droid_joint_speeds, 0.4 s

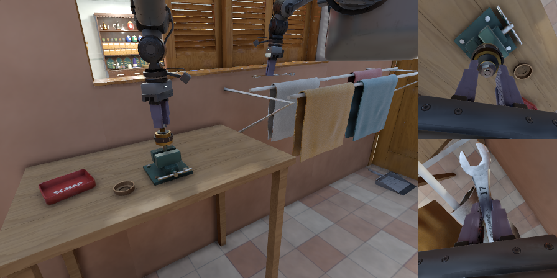R joints 2 119 -11 133 -55 13 -74, 339 -410 257, 12 7 -99, 50 -87 0, 18. L joints 100 38 -111 96 -75 6 156, 510 227 174, 0 0 -100, -15 99 0, 30. Torso joints 449. Base. Camera 65 742 370, 45 -82 -36, -88 -46 -4

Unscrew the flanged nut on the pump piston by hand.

[0.00, 0.00, 0.00, 0.00, 0.00, 0.00, 0.00, 0.92, 0.07, -0.02, -0.10, 0.01, 0.06, 0.05, -0.50, 0.64, 0.000, 0.000, 0.000, 0.000]
